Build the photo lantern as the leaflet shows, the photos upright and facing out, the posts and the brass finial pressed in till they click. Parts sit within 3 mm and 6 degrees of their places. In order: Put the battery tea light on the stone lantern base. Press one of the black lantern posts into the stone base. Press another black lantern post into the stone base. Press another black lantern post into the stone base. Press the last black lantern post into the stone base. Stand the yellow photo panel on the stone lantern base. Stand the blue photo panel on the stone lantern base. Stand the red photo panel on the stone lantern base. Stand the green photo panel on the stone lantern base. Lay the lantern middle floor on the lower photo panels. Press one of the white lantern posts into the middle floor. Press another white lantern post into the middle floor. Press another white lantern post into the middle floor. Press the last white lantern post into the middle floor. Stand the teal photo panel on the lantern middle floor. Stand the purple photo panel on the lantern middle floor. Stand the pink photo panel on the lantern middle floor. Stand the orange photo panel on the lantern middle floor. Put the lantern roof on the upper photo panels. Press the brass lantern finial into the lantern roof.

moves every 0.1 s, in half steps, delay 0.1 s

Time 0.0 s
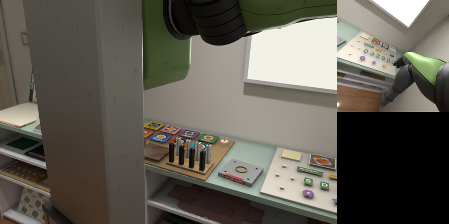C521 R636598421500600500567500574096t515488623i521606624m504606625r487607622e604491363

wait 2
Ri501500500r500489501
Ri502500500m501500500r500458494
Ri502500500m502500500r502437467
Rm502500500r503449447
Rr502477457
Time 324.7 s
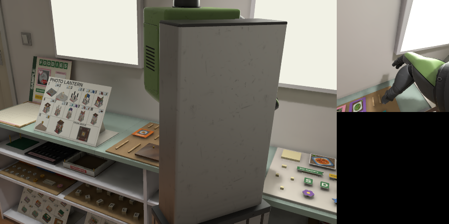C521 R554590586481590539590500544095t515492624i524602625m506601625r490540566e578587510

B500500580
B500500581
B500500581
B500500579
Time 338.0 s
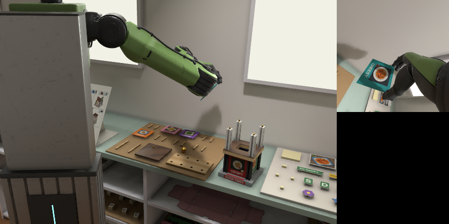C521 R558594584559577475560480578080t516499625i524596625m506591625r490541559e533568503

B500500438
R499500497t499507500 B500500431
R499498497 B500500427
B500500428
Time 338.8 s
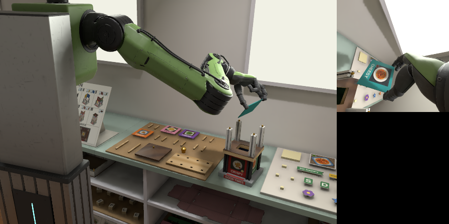C521 R588594523545577454584480550079t514499624i524596625m506591625r490541559e535568458

B500500480
R497498504t502506501
R499498504
hold
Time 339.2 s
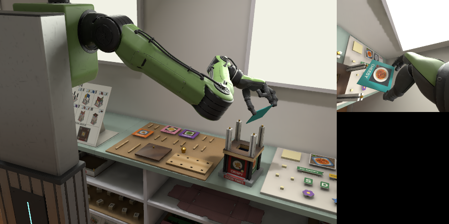C521 R591594515543577452587480545080t515499624i524596625m506591625r490541559e534568454

hold
hold
R523500496492492497500
R550502494485484494500
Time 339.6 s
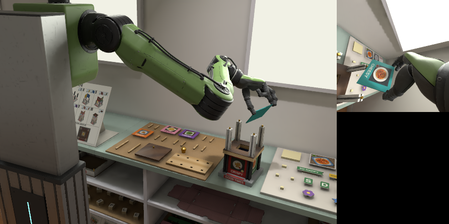C521 R591594515543576452586480546080t516499624i524596625m506591625r490541559e535567454

R568508491477476494500
R574518493475468494500
R559534501478464497500t499507501i500493501
R537548512486466500500
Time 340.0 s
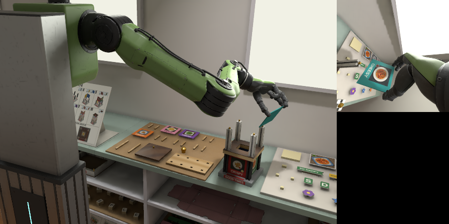C521 R604595514554567449577485562080t516499624i524596625m506591625r490541559e536565452

R513552520493472503500
R496544526499478504500
R480520527501488504500
R470494526
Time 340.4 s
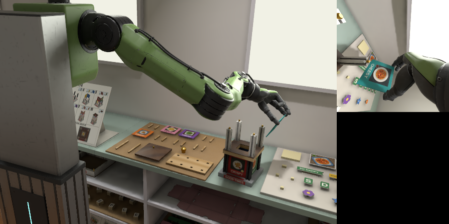C521 R608606518563565458562491578079t514499624i524596625m506591625r490541559e533569452

R464476525502498500500t502506501i499494501
R464472525
R461472526502500502500
R459474528
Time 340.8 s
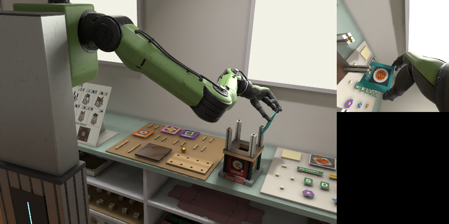C521 R601601523563566460561490579080t515499625i524596625m506591625r490541559e533570454

R457478530503500505500
R453484531503500507500
R447484526503500507500
R440484519505500507500
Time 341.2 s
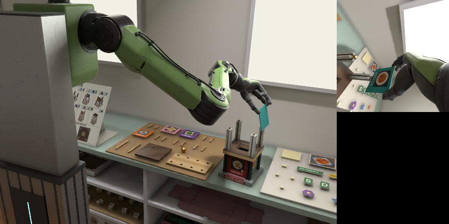C521 R591597529561569461561491579080t515499625i524596625m506591625r490541559e531575458

R422484506505500507500
R410486494503500507500
R422492492503500507500
R444502497505500507500
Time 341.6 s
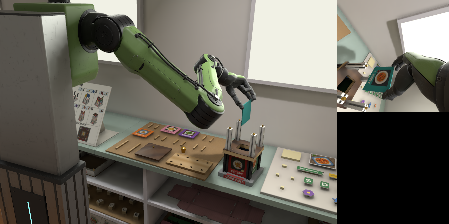C521 R574594530558573464561491579080t516499625i524596625m506591625r490541559e529577457

R471506502
hold
R500500502
Rt499506500
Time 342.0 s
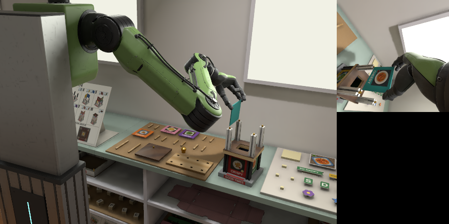C521 R569594530556575465561491579080t516499625i524596625m506591625r490541559e528578457

R498500500
R498502500498500500500
R498502500498498500500
R500504500
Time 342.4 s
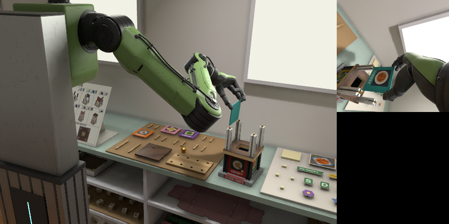C521 R569595530556575465561492579080t514499624i524596625m506591625r490541559e527579457

R500506500
R500504500
Rt502506501i499493501
hold
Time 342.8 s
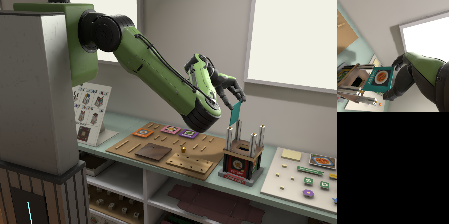C521 R569595530556575465561492579080t514499624i524596625m506591625r490541559e527579456

hold
R502502498
R505502497502502498500
R505502497
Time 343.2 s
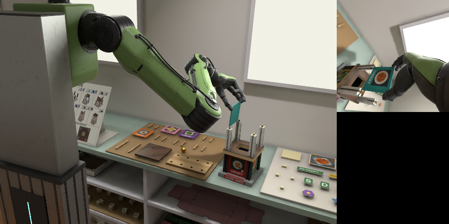C521 R569596530556575465561492579080t516498624i523596625m506591625r490541559e528578455

Rt500507501i500494501
hold
hold
R498502500498498500500
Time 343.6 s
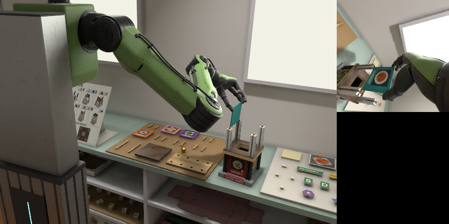C521 R570596529556575465561491579079t515499624i524596625m506591625r490541559e528578455

R498504500498496500500
R500506500
R500506500
R500506500
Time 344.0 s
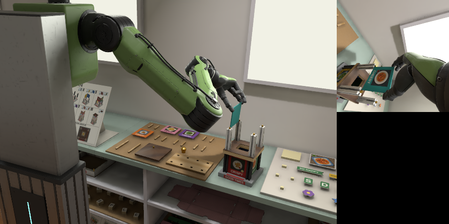C521 R570597529557575466560491580079t515499624i524596625m506591625r490541559e528578454

R500508502500500502500
R495508503
R493506505502500502500
hold
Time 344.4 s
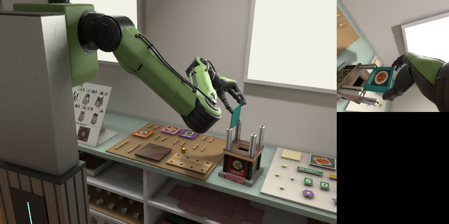C521 R569599530556576466560492580079t515499624i524596625m506591625r490541559e527579455

hold
hold
R498506502502500502500
R498512502504502503500
R498518500503502505500
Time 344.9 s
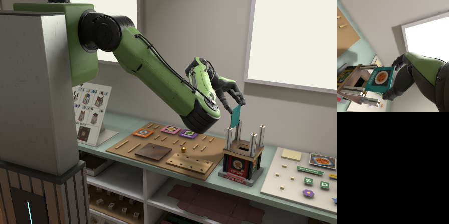C521 R569599530555576466560492580079t515499624i524596625m506591625r490541559e526579455

R500524500
R500530500503500505500
R500532500503500505500
R500530500503500505500
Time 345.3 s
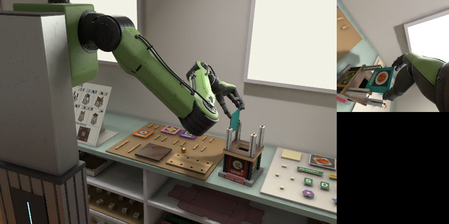C521 R569605530552579468561492579079t515499624i524596625m506591625r490541559e524581453

R500528500503500505500
R500524500503500505500
R500522500
R498516500502500502500
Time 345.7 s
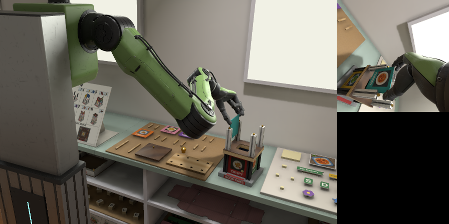C521 R569610530550581469561492579079t515499624i524596625m506591625r490541559e523582452

R498508500t500505501i500495501
R500504500t500502500i500498500
Rt500499500i500501500m500501500
Rt500498500i500502500m500503500
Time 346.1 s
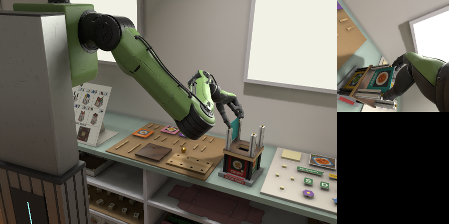C521 R569613530549582470561492579080t515498624i524596625m506591625r490541559e522582452

Rt500497500i500503500m500504500
Rt501496500i500504500m500505500
Rt501493499i500504500m500508500r500499503
Ri500502500m500507500r500499505
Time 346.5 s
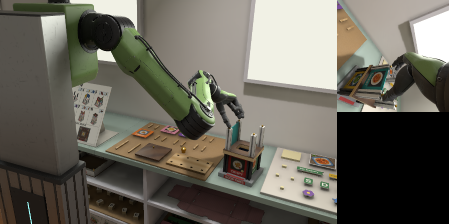C521 R569613530549582470561492579089t515494624i524601625m506596625r490541559e522582452

Rt500498500r500499505
hold
Rt500502501r500500502
hold
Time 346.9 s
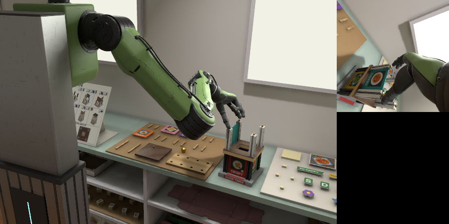C521 R569613530549582470561492579096t515490624i524602625m506602625r490540565e522582452

hold
R500482500500500498500
R500466498501502494500
R508464489502500490500
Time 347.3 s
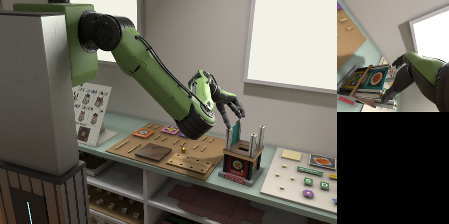C521 R569610530550581470561491578095t515492624i524602625m506602625r490540566e524581452

R518470477504496486500
R526478466504492485500
R530484462504492486500
R525490470502492490500
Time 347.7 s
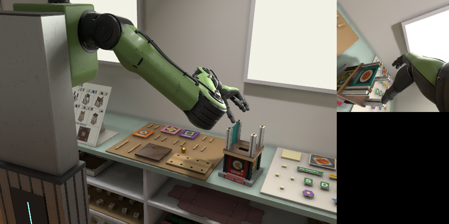C521 R573604525559577474557483580095t515492624i524602625m506602625r490540566e533562442

R517494482
R507498493498498498500
hold
hold
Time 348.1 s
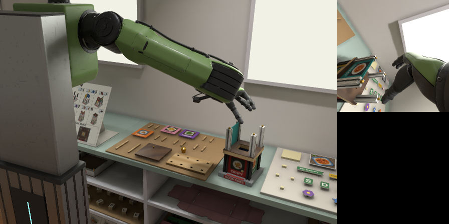C521 R577603521562575476554481582095t515492624i524602625m506602625r490540566e537551441

hold
hold
B500500502
B500500508
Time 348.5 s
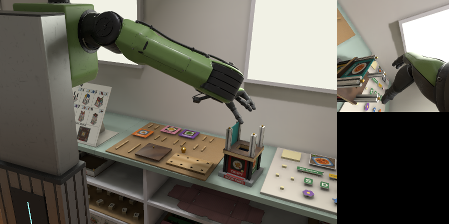C521 R577603521562575476554481582095t515492624i524602625m506602625r490540566e537551441

B500500519
B500500530
R499500504 B500500539
B500500548
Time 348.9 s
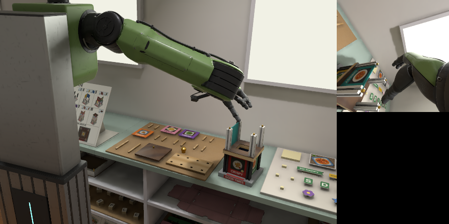C521 R574603531563575480549481585095t515492624i524602625m506602625r490540566e539552450

R498498501 B500500556
R498498501 B500500563
B500500569
B500500574
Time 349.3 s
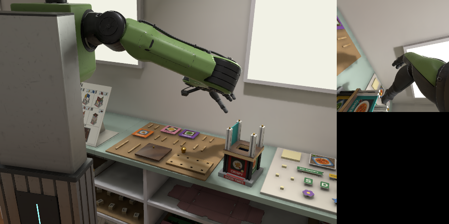C521 R561603557566575491534481592095t515492624i524602625m506602625r490540566e541553473

R499500502 B500500578
B500500580
B500500582
B500500582
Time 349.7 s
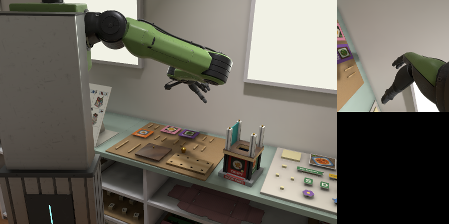C521 R542603585566575505514481597095t515492624i524602625m506602625r490540566e540553495

B500500581
B500500579
B500500575
B500500570
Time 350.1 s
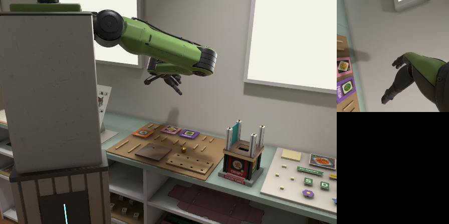C521 R512603611563575520491482598095t515492624i524602625m506602625r490540566e531553523

B500500564
B500500557
B500500549
B500500540
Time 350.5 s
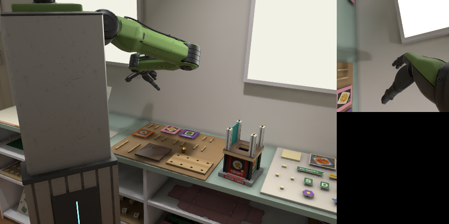C521 R481603628558575533470482594095t515492624i524602625m506602625r490540566e517553548

R502500499 B500500530
B500500520
R504500498 B500500510
hold
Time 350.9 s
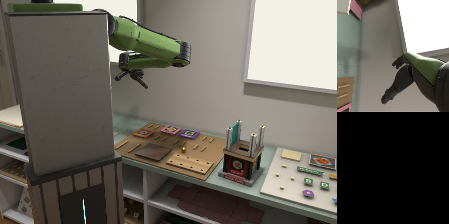C521 R468603633555575538463481591095t515492624i524602625m506602625r490540566e513552554

R501500497
hold
hold
hold
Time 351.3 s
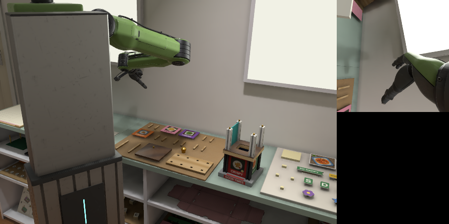C521 R468603633555575538462481591095t515492624i524602625m506602625r490540566e513552555

R500504500
R500512500e500514500
R500526500e501526502
R499540498e500540500
R500550500e498552496
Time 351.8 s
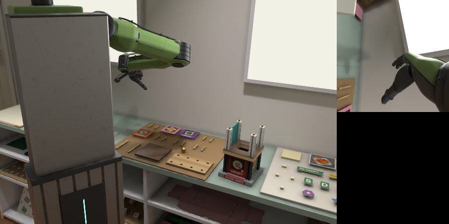C521 R468607633555575538462481591095t515492624i524602625m506602625r490540566e513557555

R500558500e497564493
R497556499e497560495
R497548499e499548498
R500546500e500544500
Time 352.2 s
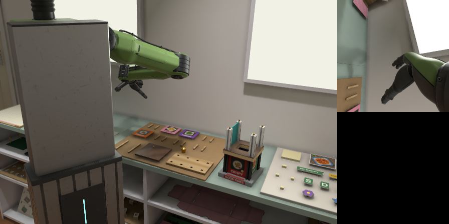C521 R468619633554575537462482591095t515492624i524602625m506602625r490540566e513569554

R498544501e500546500
R497546499e499548498
R497546499e499546498
R502548499e500544500
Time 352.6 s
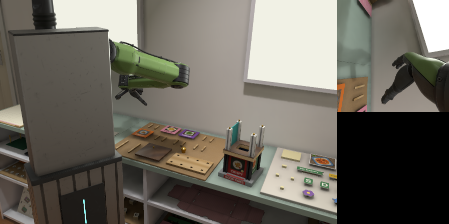C521 R468629633554575537462482591095t515492624i524602625m506602625r490540566e512579554

R502546499e500542500
R499546498e500544500
R497540499e501538502
R500528500e503526505
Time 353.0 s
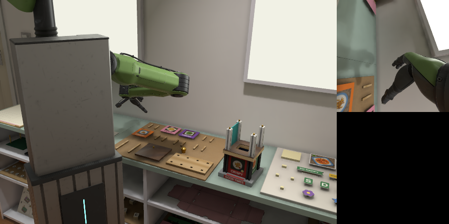C521 R468637633554575537462482591095t515492624i524602625m506602625r490540566e513586554

R500514500e502512504
hold
hold
hold
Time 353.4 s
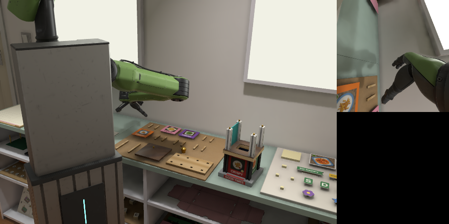C521 R468641633555575538462481591095t515492624i524602625m506602625r490540566e513589555

hold
R503508512500492500500
R506516526498484501500
R510522540497476504500
R511526548495470504500
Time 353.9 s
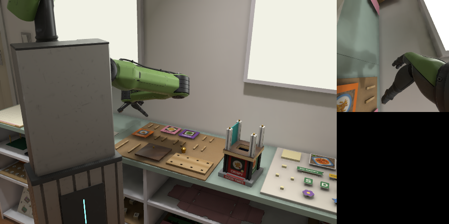C521 R469643636551575542456482588095t515492624i524602625m506602625r490540566e514583557

R512526550493468503500
R512524545493466503500
R514520540491466504500
R518518534491466504500
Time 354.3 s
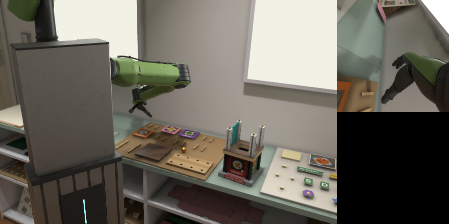C521 R471649647538578549436484575095t515492624i524602625m506602625r490540566e513574561

R520514528491464504500
R524510522491464504500
R527504516491466504500
R531500510492466506500
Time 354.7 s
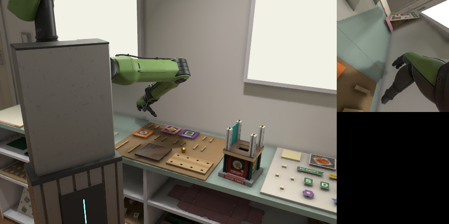C521 R476651652523583551419487557095t515492624i524602625m506602625r490540566e512571563

R536498501494466507500
R541496494498468510500
R546496485500470513500
R552494478501474515500
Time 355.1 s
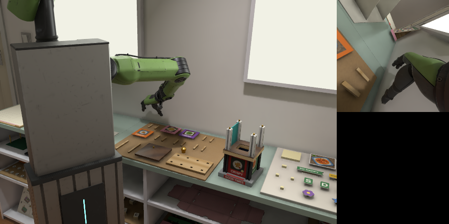C521 R482651653508585552409485539095t515492624i524602625m506602625r490540566e512571562

R559494470501476517500
R568494461504480518500
R581496451500486518500
R591494440494492516500
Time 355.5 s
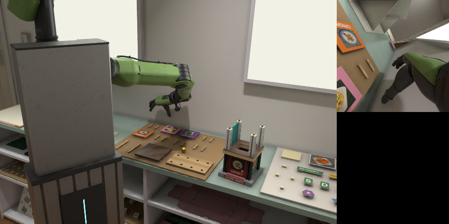C521 R497650646486584553407471521095t515492624i524602625m506602625r490540566e514579557

R598494432484500512500
R602498430473510508500
R601500433461522501500
R595504440453530493500
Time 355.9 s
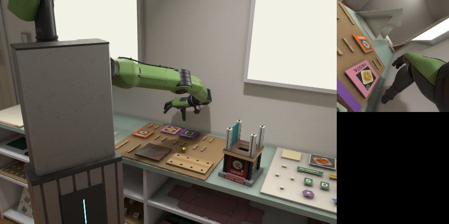C521 R518649631481589542410467528095t515492624i524602625m506602625r490540566e515581555

R578504455450530484500
R556506469454524477500
R533512485467516478500
R516520492483508482500
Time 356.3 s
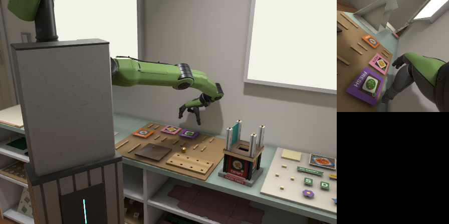C521 R534651621498599512415491552095t515492624i524602625m506602625r490540566e515574558

R508514498493504490500
hold
R500500500
hold
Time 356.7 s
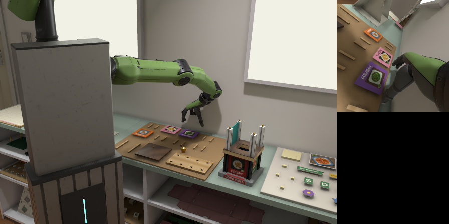C521 R535653621504600507416499555095t515492624i524602625m506602625r490540566e515573558

hold
hold
hold
R498498501
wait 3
R499516498505500497500
R501534497511500495500
R500542496512500492500
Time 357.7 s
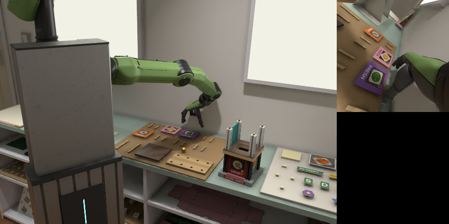C521 R536657621506599511416499555095t515492624i524602625m506602625r490540566e515575557

R498540496512500492500
R498534496511500495500
R499524498509500496500
R500514500
